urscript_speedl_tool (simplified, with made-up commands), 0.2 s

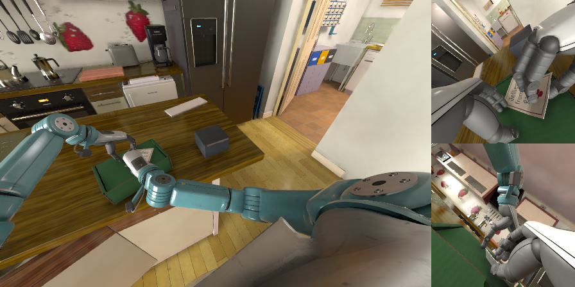R -304 416 345, -49 70 52, -49 -72 50, 16, tips 14 30 125, 21 61 125, 4 61 125. L -361 424 400, 1 100 3, -50 3 -86, 41, tips 15 -19 125, 21 -75 125, 4 -75 126. Base. Head -32 43. Camera 520, 0 68 74, 100 0 0

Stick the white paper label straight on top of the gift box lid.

right: speedl(in_tool([0.001, -0.005, 0.007, 0.62, 0.04, 0.02]), a=5)
right: rq_move(213)
right: set_thumb([0.000, 0.000, 0.000])
right: set_index([0.000, 0.000, 0.000])
right: set_middle([0.000, 0.000, 0.000])
left: speedl(in_tool([0.000, 0.000, 0.000, 0.00, 0.00, 0.00]), a=5)
left: rq_move(157)
left: set_thumb([0.001, -0.003, -0.005])
left: set_index([0.000, 0.000, 0.000])
left: set_middle([0.000, 0.000, 0.000])
set_base([0.000, 0.000, 0.00])
set_head([0.00, 0.00])
